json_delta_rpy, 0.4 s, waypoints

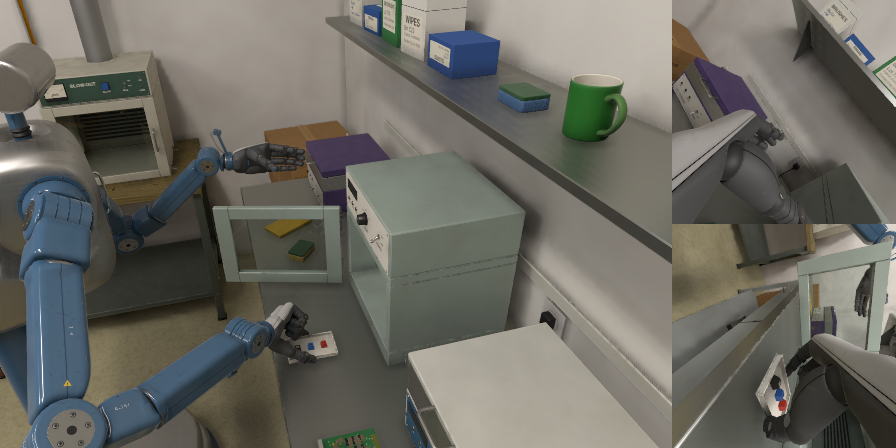R 553 -428 33, 68 -21 -71, 29 96 0, 53, tips 21 16 177, 22 118 178, 9 63 91, -14 59 81, -31 59 73. L 778 85 353, 49 -87 -6, -87 -49 8, 136, tips 21 15 175, 30 -148 177, 6 -149 178, -18 -150 173, -40 -147 146. Camera 132 -1372 1051, 42 74 -52, 86 -51 -4

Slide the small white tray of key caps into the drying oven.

{"right": {"position": {"x": 10.4, "y": 6.3, "z": 49.0}, "grip": 0.28, "thumb": {"thumb_x": 0.0, "thumb_y": 14.9, "thumb_z": -1.0}, "index": {"index_x": 1.2, "index_y": -13.9, "index_z": -1.0}, "middle": {"middle_x": 0.0, "middle_y": 2.0, "middle_z": -2.0}, "ring": {"ring_x": -1.1, "ring_y": 1.7, "ring_z": -1.1}, "little": {"little_x": 0.2, "little_y": 0.7, "little_z": -1.2}}, "left": {"position": {"x": -0.5, "y": 0.6, "z": 0.0}, "rotation": {"roll": -0.1, "pitch": -0.1, "yaw": 0.0}}}
